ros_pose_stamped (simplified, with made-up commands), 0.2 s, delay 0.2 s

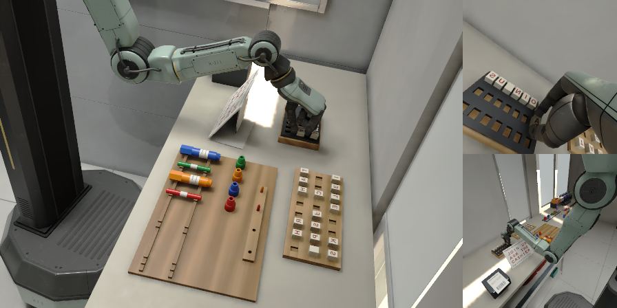R 676 131 50, 6 1 -100, 99 12 6, 6, tips 19 38 149, 21 72 151, 8 54 76, -13 51 67. Base. Camera 767 -869 805, -20 72 -67, 93 36 11
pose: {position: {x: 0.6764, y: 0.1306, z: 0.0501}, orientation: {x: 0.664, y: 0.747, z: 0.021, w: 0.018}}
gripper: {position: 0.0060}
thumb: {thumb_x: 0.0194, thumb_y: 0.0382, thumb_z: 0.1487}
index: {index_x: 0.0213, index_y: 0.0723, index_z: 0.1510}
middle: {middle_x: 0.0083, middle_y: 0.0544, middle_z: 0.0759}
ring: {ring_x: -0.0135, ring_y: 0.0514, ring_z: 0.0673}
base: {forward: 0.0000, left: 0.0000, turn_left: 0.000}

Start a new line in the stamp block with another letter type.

pose: {position: {x: 0.6740, y: 0.1299, z: 0.0499}, orientation: {x: 0.664, y: 0.747, z: 0.019, w: 0.016}}
gripper: {position: 0.0086}
thumb: {thumb_x: 0.0191, thumb_y: 0.0360, thumb_z: 0.1488}
index: {index_x: 0.0212, index_y: 0.0741, index_z: 0.1510}
middle: {middle_x: 0.0082, middle_y: 0.0535, middle_z: 0.0764}
ring: {ring_x: -0.0134, ring_y: 0.0505, ring_z: 0.0678}
